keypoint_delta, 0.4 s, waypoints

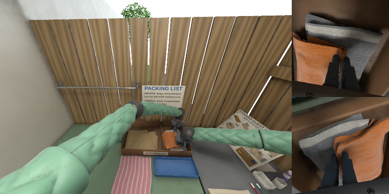R 281 747 563, -11 94 32, -99 -13 5, 8. L 288 747 707, -14 98 -13, 99 13 -5, 7. Base. Camera 819, 0 46 89, 100 1 0

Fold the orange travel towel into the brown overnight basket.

R515512500499499499508501499 L514513499500499500509501500 B500500500
